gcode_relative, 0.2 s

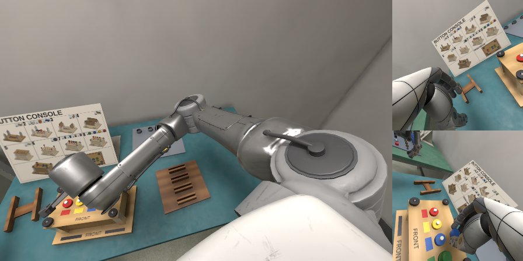R 519 91 982, 0 0 -100, 97 25 0, 14, tips 16 35 134, 26 65 135, 6 66 135, -11 47 60. L 566 403 992, 0 0 -100, -97 26 0, 44, tips 14 -20 134, 25 -80 135, 6 -81 135, -10 -43 71. Base. Head -38 47. Camera 118 -46 1516, 53 -42 -73, -62 -79 0

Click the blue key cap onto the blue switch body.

T1 G91 G1 X-6.7 Y7.9 Z-16.5 A0.2 B0.3 C0.4 S0.0
